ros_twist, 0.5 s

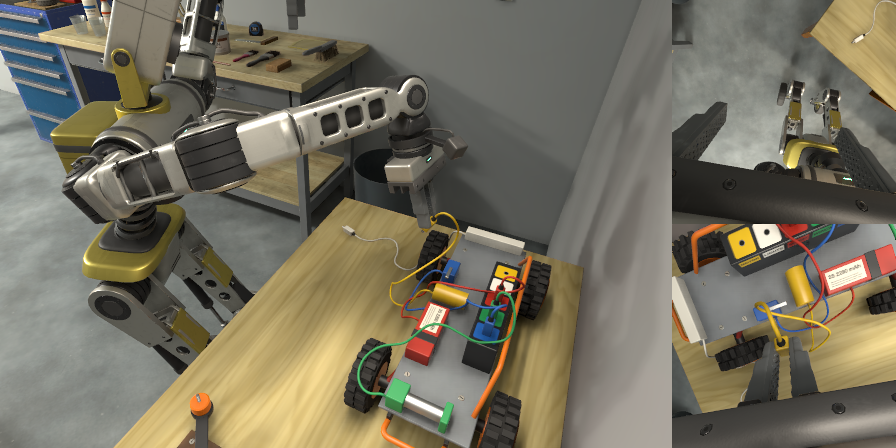R 596 -201 222, 28 -17 -95, -53 -85 0, 12. L 322 244 440, 0 0 -100, 0 -100 0, 110. Base. Camera 488 -811 669, -6 79 -61, 100 7 0

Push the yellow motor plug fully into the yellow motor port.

right_twist: {linear: {x: 0.188, y: -0.062, z: -0.006}, angular: {x: -0.29, y: -0.58, z: 0.22}}
right_gripper: {position: 0.000}
left_twist: {linear: {x: 0.000, y: 0.000, z: 0.000}, angular: {x: 0.00, y: 0.00, z: 0.00}}
left_gripper: {position: 0.110}
cmd_vel: {linear: {x: 0.000, y: 0.000}, angular: {z: 0.000}}
